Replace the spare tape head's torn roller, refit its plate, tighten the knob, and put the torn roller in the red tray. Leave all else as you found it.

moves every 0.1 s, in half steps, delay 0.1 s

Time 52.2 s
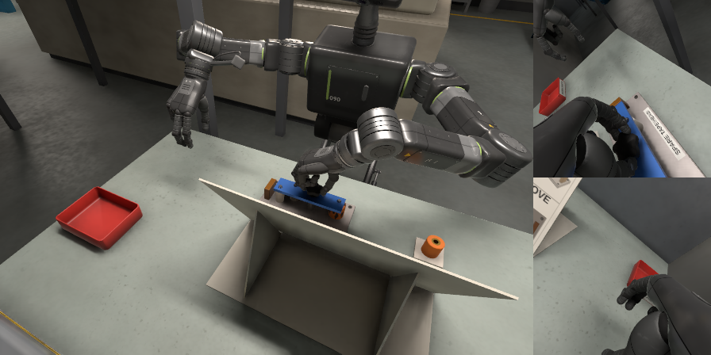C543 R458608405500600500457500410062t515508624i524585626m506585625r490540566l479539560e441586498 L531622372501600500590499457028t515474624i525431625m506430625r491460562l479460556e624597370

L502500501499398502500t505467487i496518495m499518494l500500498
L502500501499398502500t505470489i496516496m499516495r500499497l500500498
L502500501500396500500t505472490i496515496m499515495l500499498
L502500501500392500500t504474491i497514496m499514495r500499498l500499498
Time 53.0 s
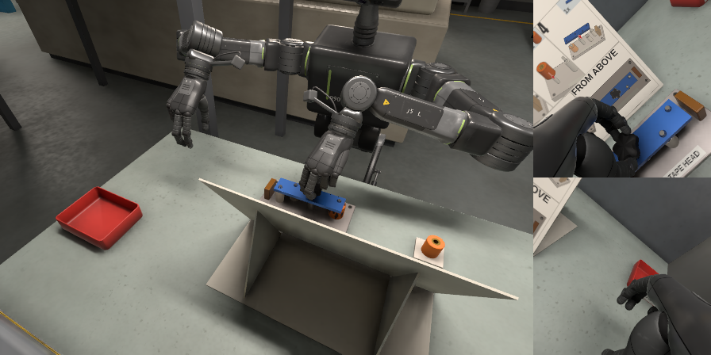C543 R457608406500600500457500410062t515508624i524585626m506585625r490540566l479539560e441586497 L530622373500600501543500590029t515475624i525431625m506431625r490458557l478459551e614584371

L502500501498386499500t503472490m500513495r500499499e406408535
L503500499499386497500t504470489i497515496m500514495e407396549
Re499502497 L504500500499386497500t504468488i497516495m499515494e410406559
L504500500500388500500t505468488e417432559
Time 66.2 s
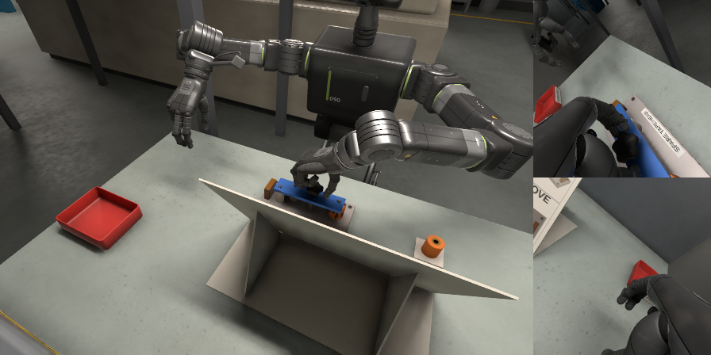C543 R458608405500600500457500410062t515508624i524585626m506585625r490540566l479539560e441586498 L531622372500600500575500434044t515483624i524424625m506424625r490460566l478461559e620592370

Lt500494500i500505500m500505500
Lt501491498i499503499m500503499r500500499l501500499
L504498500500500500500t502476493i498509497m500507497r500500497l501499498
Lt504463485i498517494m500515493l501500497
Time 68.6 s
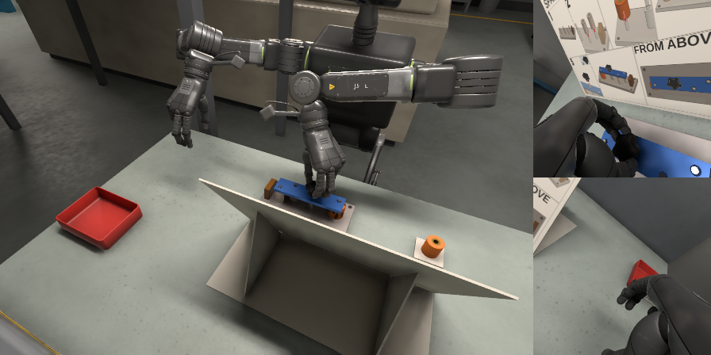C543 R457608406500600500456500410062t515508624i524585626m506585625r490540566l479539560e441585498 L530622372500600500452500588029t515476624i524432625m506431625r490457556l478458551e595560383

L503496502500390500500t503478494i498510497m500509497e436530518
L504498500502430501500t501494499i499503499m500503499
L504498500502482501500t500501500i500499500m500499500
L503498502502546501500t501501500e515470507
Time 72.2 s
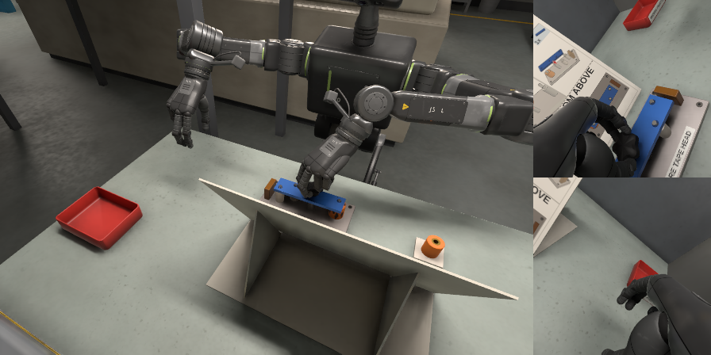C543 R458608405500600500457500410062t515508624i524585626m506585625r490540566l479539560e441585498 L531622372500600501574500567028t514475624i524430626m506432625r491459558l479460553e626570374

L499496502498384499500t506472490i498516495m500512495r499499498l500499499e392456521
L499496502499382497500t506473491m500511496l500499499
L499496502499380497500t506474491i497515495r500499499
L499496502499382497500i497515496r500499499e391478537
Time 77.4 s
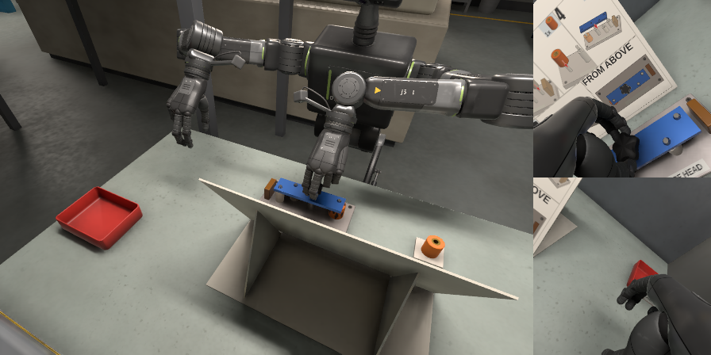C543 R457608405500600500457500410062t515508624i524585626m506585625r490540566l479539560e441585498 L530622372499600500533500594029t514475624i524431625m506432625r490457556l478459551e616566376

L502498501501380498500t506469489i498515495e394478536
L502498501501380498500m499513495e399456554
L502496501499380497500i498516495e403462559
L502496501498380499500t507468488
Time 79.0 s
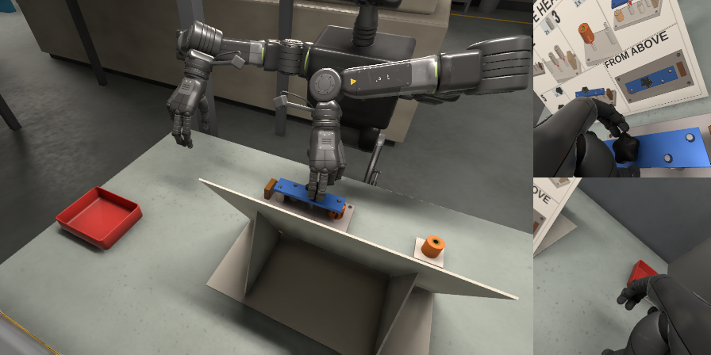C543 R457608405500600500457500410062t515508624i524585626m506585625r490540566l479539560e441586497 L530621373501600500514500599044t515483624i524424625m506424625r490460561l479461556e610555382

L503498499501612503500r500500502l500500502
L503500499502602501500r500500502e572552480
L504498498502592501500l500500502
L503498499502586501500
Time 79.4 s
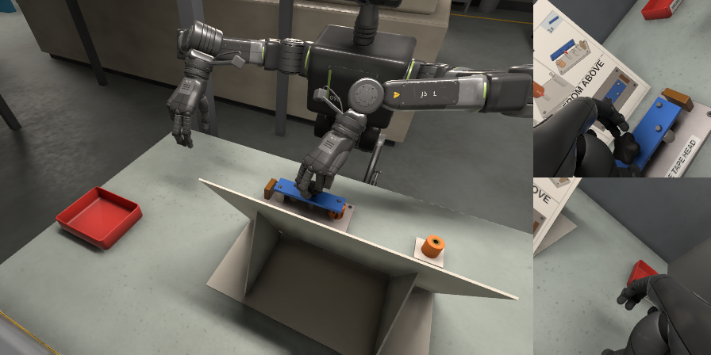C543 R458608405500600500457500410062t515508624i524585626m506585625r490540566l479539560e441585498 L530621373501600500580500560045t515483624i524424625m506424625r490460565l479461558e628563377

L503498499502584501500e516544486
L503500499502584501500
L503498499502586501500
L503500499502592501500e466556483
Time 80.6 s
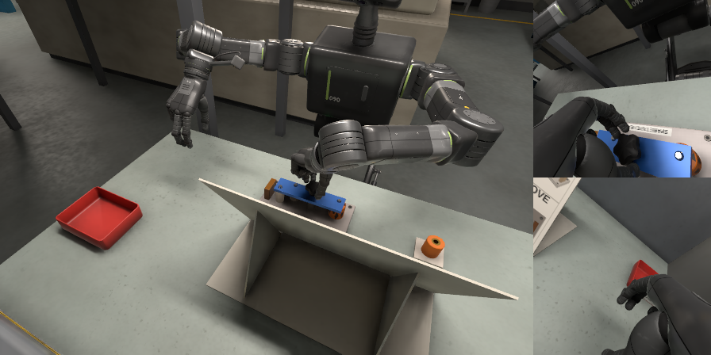C543 R457608405500600500456500410062t515508624i524585626m506585625r490540566l479539560e441585498 L530621373499600501520501402038t515480624i524427625m506427625r490459566l478461560e602586373

L504498500498488499500t502476493i499508497m500507496r500500497l501500497e506492499
L503498499498450499500t505463485i498515494m499514493
L503496502498412499500t505463484i498518494m499516493r500500497l501500497e588492485
L503496502500394500500t505461484i497521494m499519493r500500497l501500498
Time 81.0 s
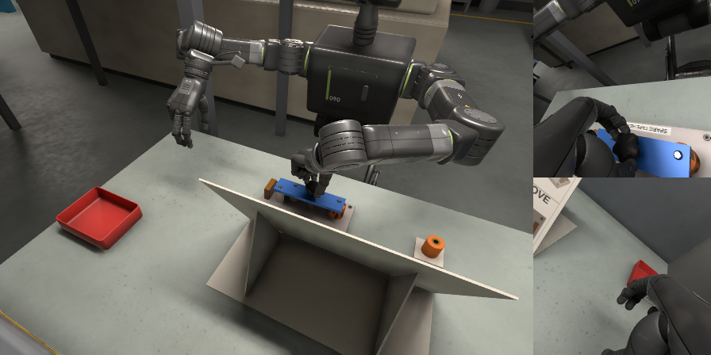C543 R457608405500600500457500410062t515508624i524585626m506585625r490540566l479539560e441585498 L530622372500600500532500405029t514475624i524430625m506431624r490460563l479461557e606585373

L502496504502390501500m500519493l500500498e601478498
L501496503499390502500r500500497l500500498
L502496501499396502500t506465486i497518495m501516494l500500498e570448514
L502496501499402502500t506468488i498516495m500514495r500499497l500499498e549432520
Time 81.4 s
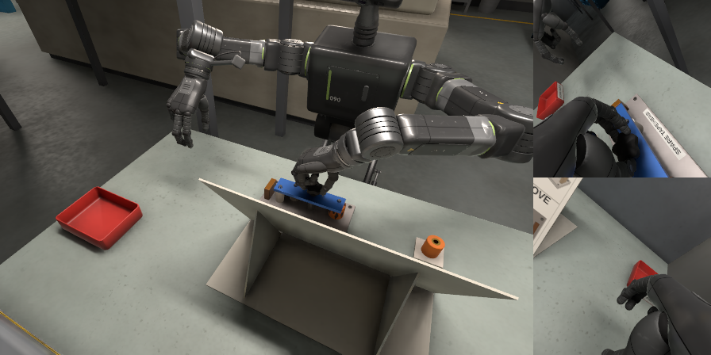C543 R458608405500600500457500410062t515508624i524585626m506585625r490540566l479539560e441585498 L530622372501600500589499453028t513475624i524431625m505432624r490460560l479461555e626581371

L502496501499410502500l500499498
L501496503500414500500t505471490i498514496m500513495e507424526
L501496503500414500500t505472490m501512495r499499498l500499499
L501496503500414500500t505473491i497513496m500512496l500499499
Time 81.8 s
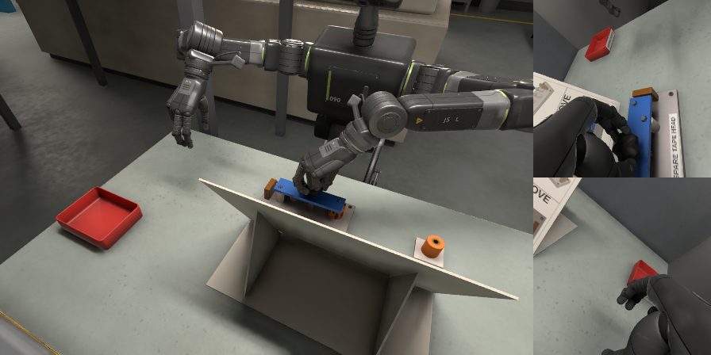C543 R457608405500600500457500410062t515508624i524585626m506585625r490540566l479539560e441586498 L530621372500600500599500517029t513475624i524431625m505432625r490459557l479460552e633567376

L501496503498410499500t506473491m500512496
L501496503498404499500i498514496r500499499l500499499e432442528
L499496502498396499500t506472491i498515496m500513495
L499496502498390499500t506471490m500514495r500499500e399452535
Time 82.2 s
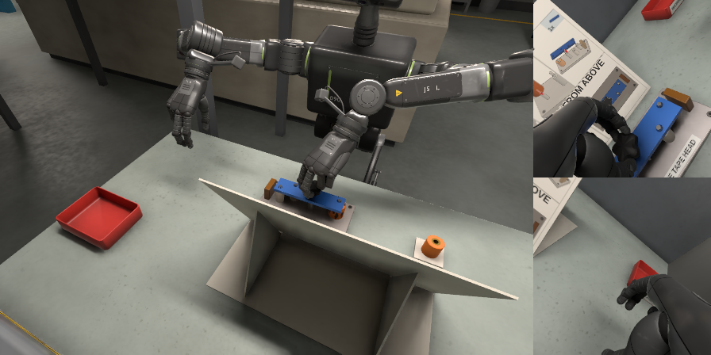C543 R458608405500600500457500410062t515508624i524585626m506585625r490540566l479539560e441585498 L530621373500600501569500572029t514475624i524431625m506431625r490458556l478459551e625554381

L500496500499388497500t506469489i497516495
L500496500499386497500
L500496500499388497500t506468488i498517495m500515494e392494535
L500496500499388497500
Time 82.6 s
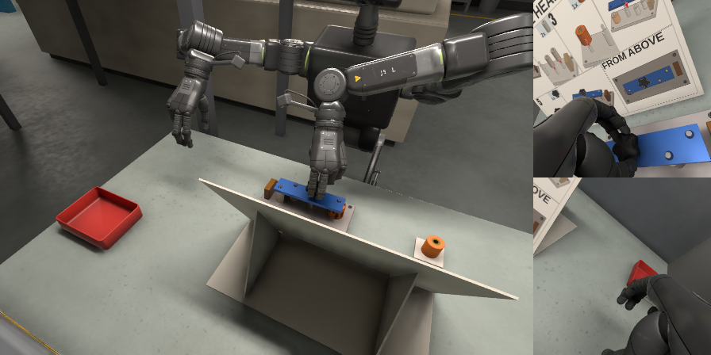C543 R457608406500600500457500410062t515508624i524585626m506585625r490540566l479539560e441585498 L530621373499600501499499600029t514475624i523431625m505432625r490457556l478458551e606548387

L502494501499416497500
L502492501499456497500
L502490501
hold
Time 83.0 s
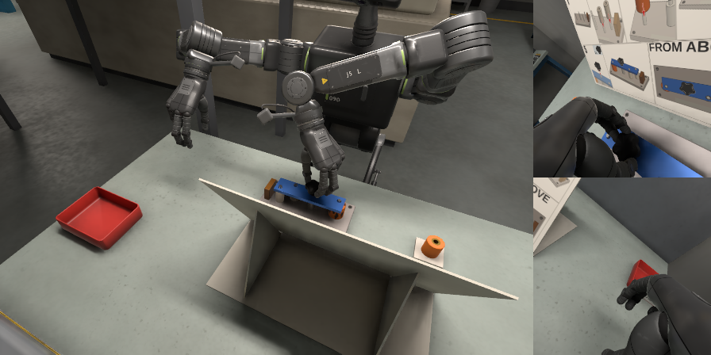C543 R457608405500600500456500410062t515508624i524585626m506585625r490540566l479539560e441585497 L530621373500600500444499583029t515475624i524431625m505432624r490457556l478458551e592549392

Lt505471490i497515496m500512496
L502496501t504477493i498512497m501509497
hold
L502488501t502477493
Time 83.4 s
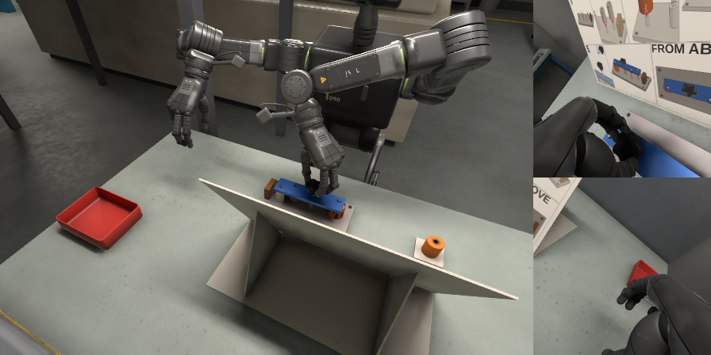C543 R457608405500600500457500410062t515508624i524585626m506585625r490540566l479539560e441585498 L530620373500600500444500583029t516475624i524430625m506432624r490457556l478458551e591549392

L502474501
L514468500499508502500t503473491i497515496m500512496
L533472497500518500500t502475492i497514496m500510496
L552482493500526500500m500511496e565478492
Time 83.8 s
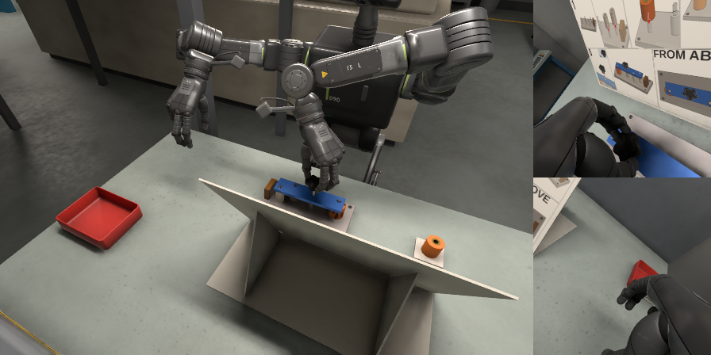C543 R457608405500600500457500410062t515508624i524585626m506585625r490540566l479539560e441585498 L531617373500600500445500584029t516475624i524430625m506432625r490457556l478458551e593547393

L561494489500532500500t502474492e577482488
L566504490500536500500e589490483
L569506489500538500500t502470489i498516495m499513495e595498482
L568506491500538500500t503467487i498518494m499515494e595506485
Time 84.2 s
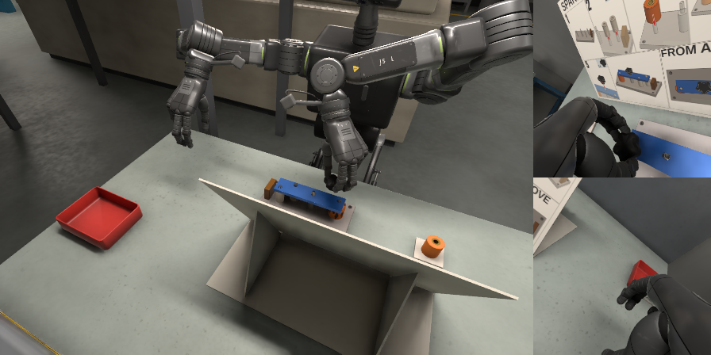C543 R458608405500600500457500410062t515508624i524585626m506585625r490540566l479539560e441585498 L544615370500600500468500595029t516475624i524430625m506432625r490457556l478458551e614543389

L566504490500538500500t504463485i497520493m500516493e599508490
L568506491500538500500
L568506491500538500500
L568506491500538500500t504464485
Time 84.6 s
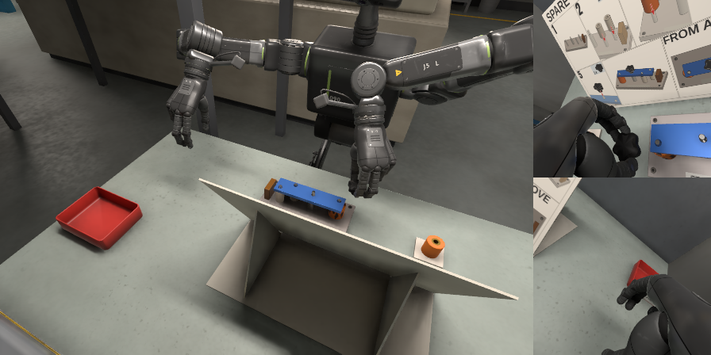C543 R457608405500600500457500410062t515508624i524585626m506585625r490540566l479539560e441585498 L557617368500600500495500600029t515475624i523431625m506432624r490457556l478458551e635546387

L567506488500538500500
R511498498 L567508488500538500500t503466486i498518494m499515494
R524498492 L566512490500538500500e608562512
R547498483 L563518491500536500500t503467487e600572514
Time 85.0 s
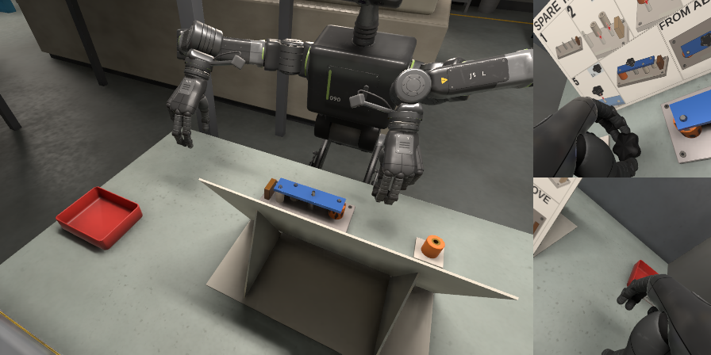C543 R458608405500600500456500410062t515508624i524585626m506585625r490540566l479539560e441585497 L569618365500600500520500598029t515475624i524431625m506432624r490457556l478458551e652553388

R572498473 L558528492500532500500
R591498466 L548538492500526500500
R595498463 L535546497500518500500t503471490i497516495m501513495
R595498463 L522548500500512500500
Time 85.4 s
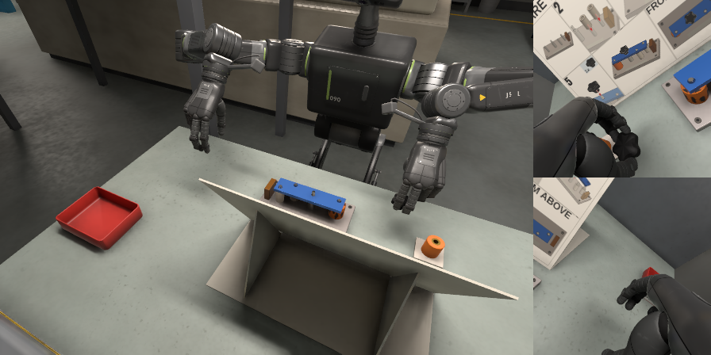C543 R471608400500600500457500410062t515508624i524585626m506585625r490540566l479539560e443583487 L580624363500600500542500591028t515475624i524431625m505432624r490457556l478458551e670567391

R595498463 L511550502
R589498465 L503544502t501478494i498513497m500509498
R579498470 L502536501500500500500t501479494i499512497e505528492
R559498478 L502522501t501490498i499506499m500504499
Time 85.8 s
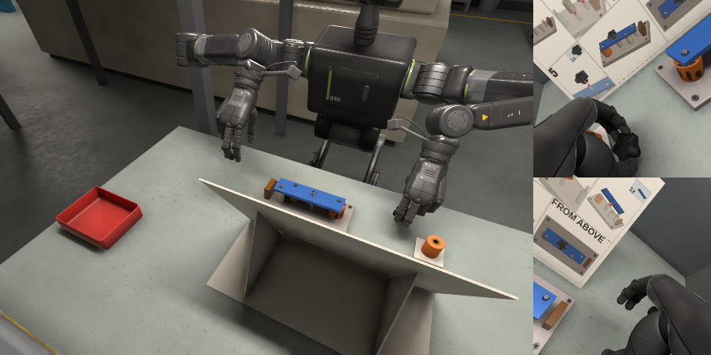C543 R490608392500600500456500410062t515508624i524585626m506585625r490540566l479539560e448580471 L583635363500600500546500589029t515475624i523431625m506432625r490457556l478458551e673574391

R539498487 Lt501500500i499500500m500500499
R519498496 L498500503t501501500i499499500m500499499
L498498503t500501500i500498500
Lt500501500i500498500m500498500
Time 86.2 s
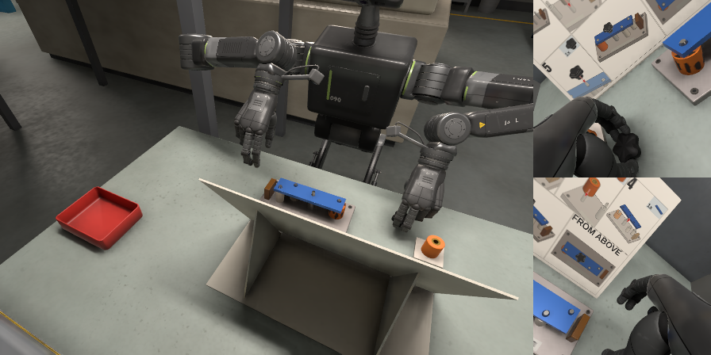C543 R499608388500600500456500410062t515508624i524585626m506585625r490540566l479539560e453578463 L584638363500600500547500588033t515477624i523429625m505431625r490457556l478458551e673576390

R499500502 Lt500502500i500497500m500497500
Lt500509500i500491500m501490501r500502503l500501501
Lt500510500i500490500m501490501r500502506l501502505
Li500494500r500500505l500502504
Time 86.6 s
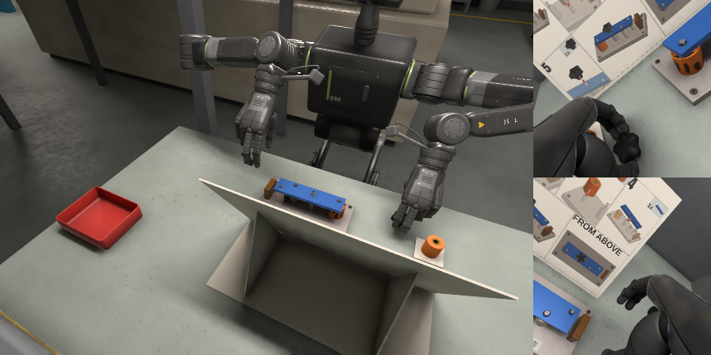C543 R499609388500600500456500410062t515508624i524585626m506585625r490540566l479539560e453578462 L583638363500600500547500588046t515483624i524422625m506423625r490459558l478459551e673576390

R498498503 L498498503t500503500i500499500r500500503l501501506
Lr500500502
R498498503 L498498503r500500502l501501504
Lr500500502l500500502
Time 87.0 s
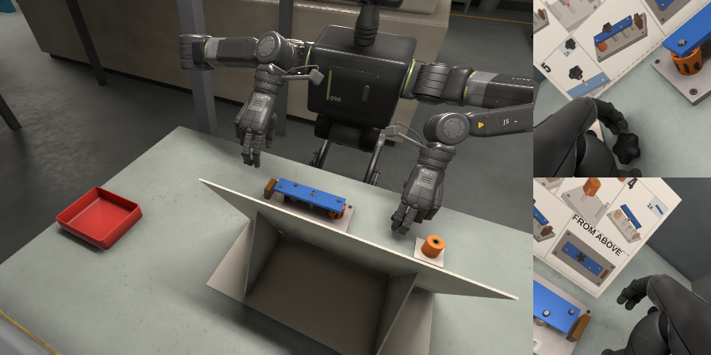C543 R499609388500600500456500410062t515508624i524585626m506585625r490540566l479539560e452578463 L583638363500600500547500588054t515488624i524419625m506419625r490459562l479460558e673576390

Lr500500502l500500501
R503498502 L499494502
R515502495 L499482502r500501501
R532508487 L499464502500502500500r500501501
R556516476e533494452 L501442503500508500500
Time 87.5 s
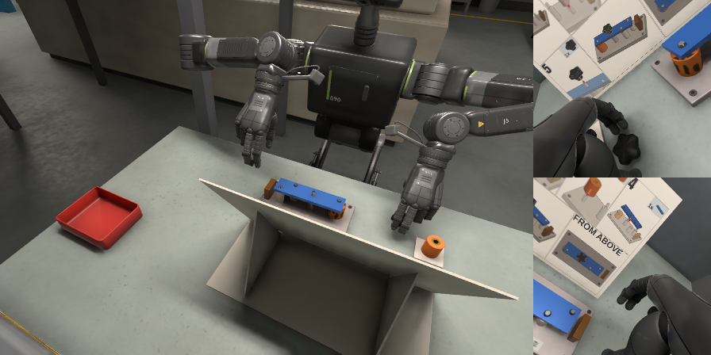C543 R500609387500600500457500410062t515508624i524585626m506585625r490540566l479539560e453578462 L583637363500600500547500588054t515488624i524419625m506419625r490459565l479461559e673576390

R577522466e548492436 L501428503500514500500
R590524460 L502430501499522502500
R590526460 L500446500499528502500
R579522465 L499462502500524500500
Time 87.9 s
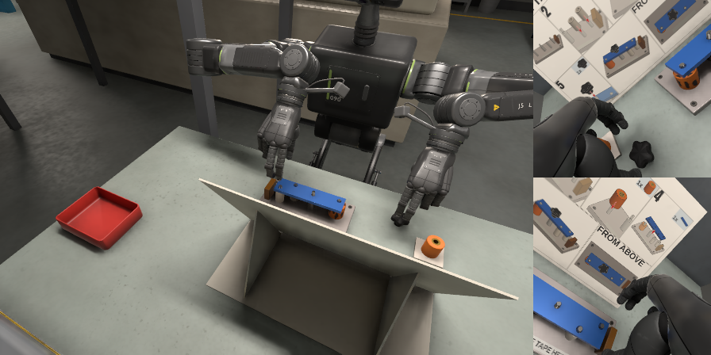C543 R514613380500600500457500410062t515508624i524585626m506585625r490540566l479539560e462577450 L583624363500600500555500584054t515488624i524419625m506419625r490460566l479461559e676573393

R563522472 L498474503500516500500
R537520483 L498486503500508500500
R517518496
R503510502
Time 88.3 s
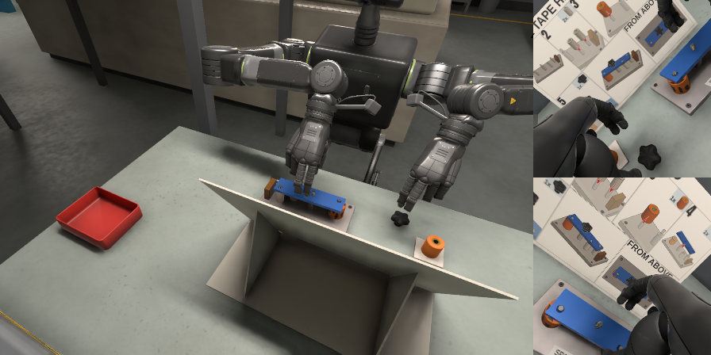C543 R528618374500600500457500410062t515508624i524585626m506585625r490540566l479539560e472578440 L583619363500600500565500576054t515488624i524419625m506419625r490460566l479461559e677574395

hold
hold
R499500502t500501500m500499500
R499508502
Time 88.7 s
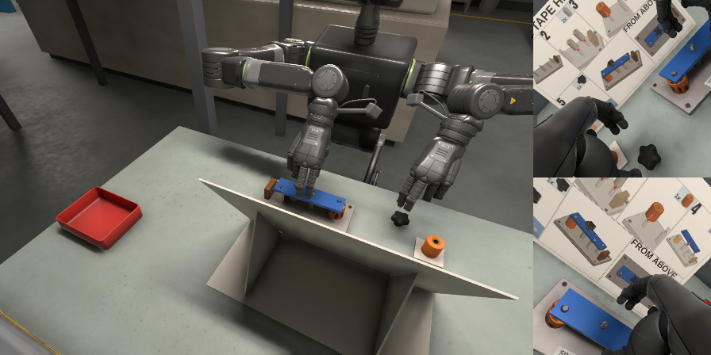C543 R528620374500600500456500410062t515508624i524585626m506585625r490540566l479539560e472579439 L583619363500600500565500576054t515488624i524419625m506419625r490460566l479461559e677574395

R499518502t500508500i500497500m500496500r500500499l500500499
R501528503500502500500t500502500i500498500m500498500r500500499l501500500
R501534503t500505500i500498500m500497500
R501530503t501518497i499491499m500490498r500500498l500500498
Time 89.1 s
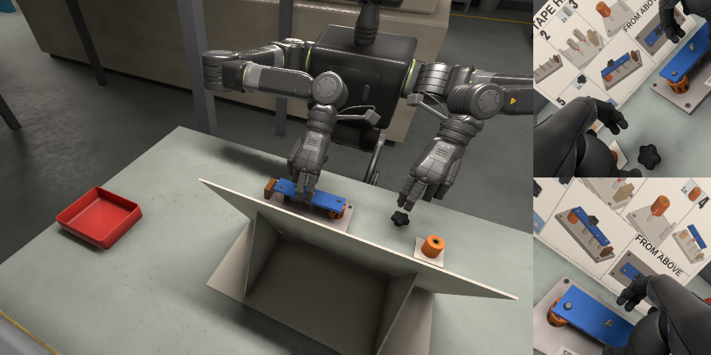C543 R528625374500600500456500410055t515513624i524583626m506582625r490540566l479539560e472581439 L583619363500600500565500576054t515488624i524419625m506419625r490460566l479461559e677574395

R498518503t500504500i500495500m500495500r500500501l499500500
R498508503t499500500i500492500m500493500r500500501l500500501
Rt500495501m500501501
Ri500495500
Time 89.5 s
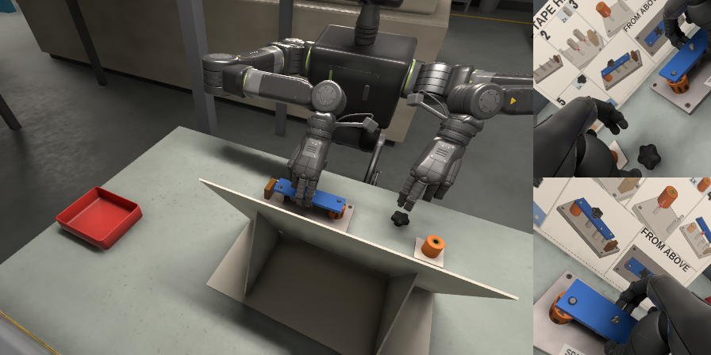C543 R528629374500600500456500410043t515518624i523575625m506575625r490540566l478539560e472583438 L583619363500600500565500576054t515488624i524419625m506419625r490460566l479461559e677574395

Rt501509499i500496499m500496499l500500499
R501494503t502527494i499489497m500487496r500500497l500500497
R501484503t503540486i498481495m499480493l501500497
R499468502t504540485i498479494m499481493r500500497
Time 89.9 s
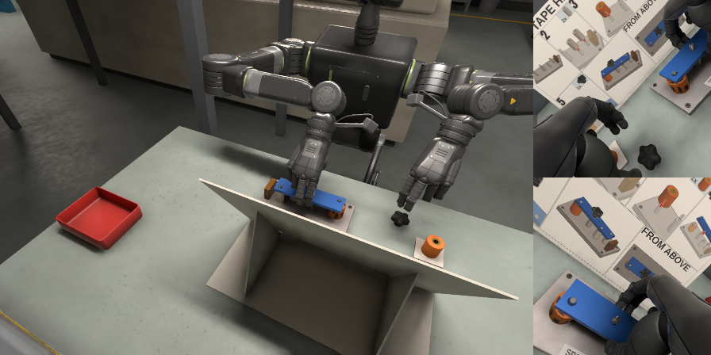C543 R528628374500600500456500410039t515520624i523573625m507574625r490540564l479539558e472583438 L583619363500600500565500576054t515488624i524419625m506419625r490460566l479461559e677574395

R498458503t504540485i498477494m499479493r500500497l501501497
R494454506 L496496502
R479460515i498478494r500500497l500500498 L481496504
R461470527t504538487i498480495m499482494r500500497l500500498 L460496507
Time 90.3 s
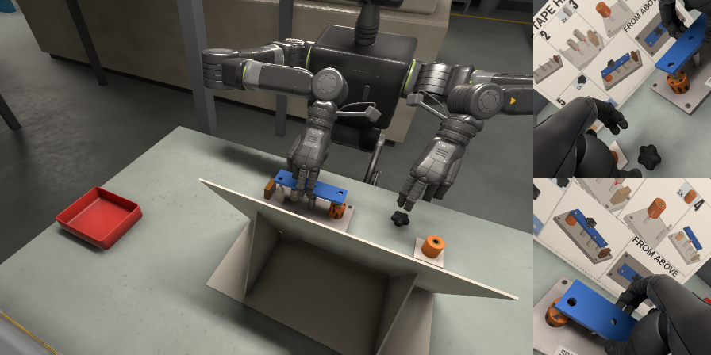C543 R528621374500600500456500410038t515520624i524573625m506573625r490540561l479540555e472580439 L583619363500600500565500576054t515488624i524419625m506419625r490460566l479461559e677574395

R433482545t503534488i498482495m499484494l500500498 L427494510e436454466
R413494558t503532490i498483496m500485495r500501497l500501498 L401490513e410440459
R401498565t503529491i498485496m500486496l500501498 L389488514
R402498568t502528492m500487496 L388490516
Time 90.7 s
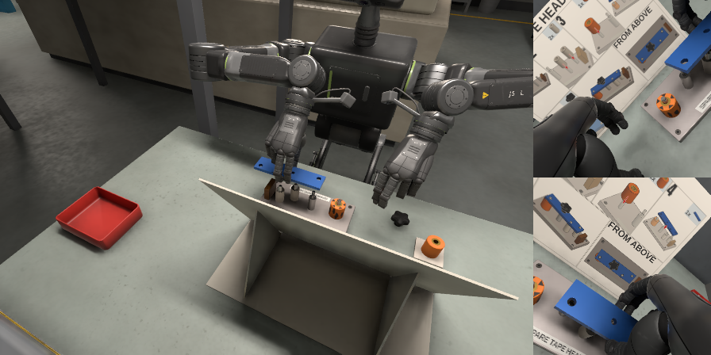C543 R513618383500600500456500410038t515520624i523573625m506573625r490541557l479540552e461579449 L567618365500600500565500576054t515488624i524419625m506419625r490460566l479461559e665565388

R405498567t502527492i499486497r499501499l500501499 L399496513
R404498564 L411502512e408478477
R412498560r500502499 L444512509e439488487
R422498555t502528492i499485497 L475518505
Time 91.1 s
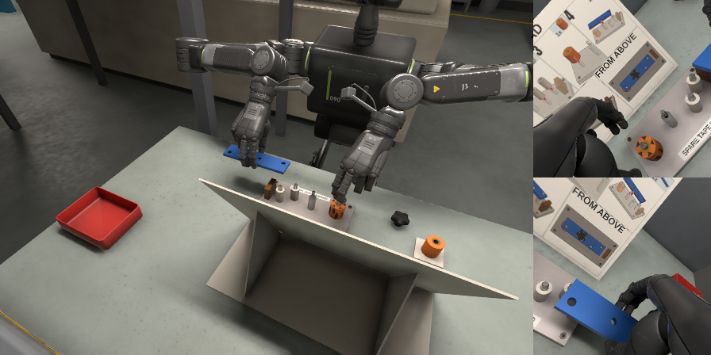C543 R493619397500600500456500410038t515520624i524573625m507573625r490542556l478542551e448582470 L547618367500600500565500576054t515488624i524419625m506419625r490460566l479461559e643558382

R444498540t502529491i499484496m499486495 L496514502
R466498523
R486498510
L503498499
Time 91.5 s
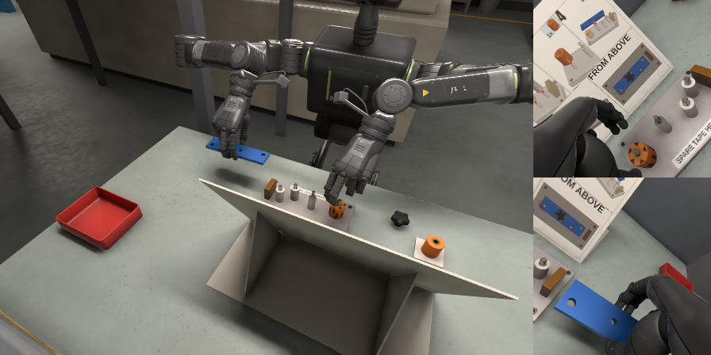C543 R482619404500600500456500410038t515520624i524573625m506573625r490543556l478542551e443586486 L545621368500600500565500576054t515488624i524419625m506419625r490460566l479461559e640558381

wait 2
Rt503530491
hold
L504498500
R503496502
hold
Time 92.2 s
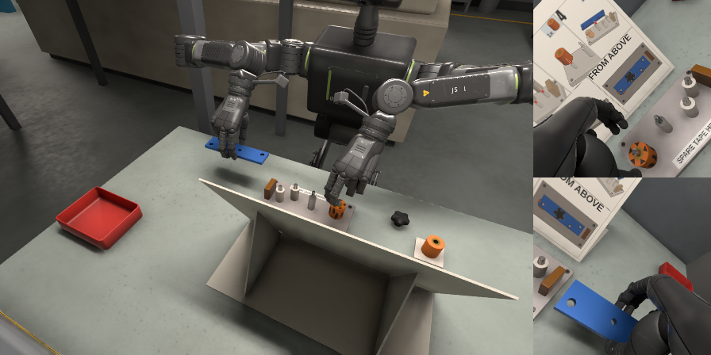C543 R482619404500600500456500410038t515520624i524573625m506573625r490543556l478542551e443586486 L545621368500600500565500576054t515488624i524419625m506419625r490460566l479461559e640558381

hold
R502496501
hold
L502506501t500498500m500501500
L503520502t500492499i500504499m500504499r500500499l500500499
L503536502t500498500i500502500m500502500r500500501l501500500
